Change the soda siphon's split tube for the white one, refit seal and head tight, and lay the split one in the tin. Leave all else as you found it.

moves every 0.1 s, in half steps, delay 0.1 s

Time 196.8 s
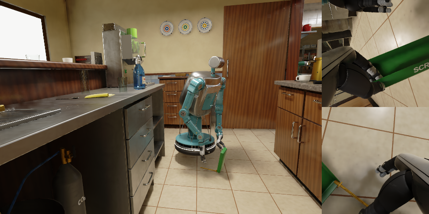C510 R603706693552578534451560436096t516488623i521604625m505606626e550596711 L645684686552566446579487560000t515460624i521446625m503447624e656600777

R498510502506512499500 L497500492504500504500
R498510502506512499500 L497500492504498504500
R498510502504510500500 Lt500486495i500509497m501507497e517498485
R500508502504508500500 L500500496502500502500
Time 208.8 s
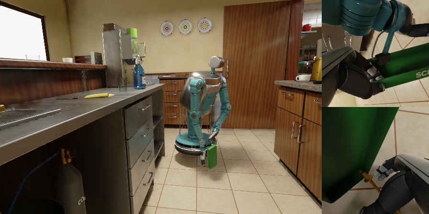C510 R607723701554578531443561445076t515501625i521592625m504592625e577601708 L620673681524573436596492527000t515461624i521448625m505447625e671596762

hold
hold
R500498502500498498500t500496500i500504500m500504500 Lt501486495
R500498504t500494500i500506500m500506500 L500498500
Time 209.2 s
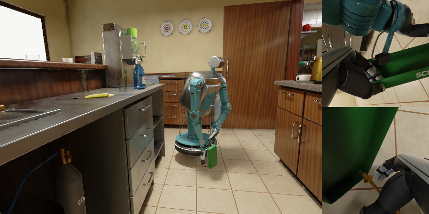C510 R607723701555578531444561445078t515500625i521593625m504593625e577601708 L620673681524573436596492527000t515461624i521448625m505447625e671596762

R501500506500494500500
R503500510502492502500
R503500510504492502500
R501498510504490500500
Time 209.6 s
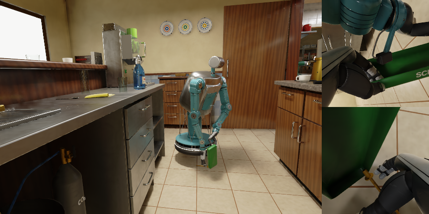C510 R607723703553578534446562443088t515495625i521598625m504598625e576601709 L620673681524573436596492527000t515461624i521448625m505447625e672596762

R501498510502490500500
R499500512502490500500
R501500510502492500500
R503500508502494500500
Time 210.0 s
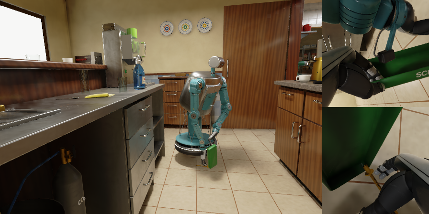C510 R607722705550577539450563441088t515495625i521598625m504598625e575601708 L620673681524573436596492527000t515461624i521448625m505447625e672596762

R507500507502496500500
R508500505502496500500
R508500503
R506500503502498500500 Lt502485495
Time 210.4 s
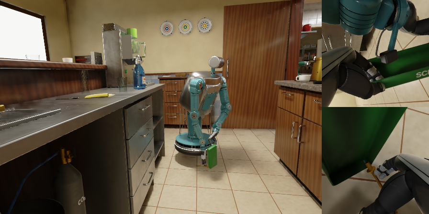C510 R609722706549577541452564440088t515495625i521598625m504598625e576601708 L620673681524573436596492527000t515461624i521448625m505447625e672596762

R506500503
R502500502
hold
R500500502
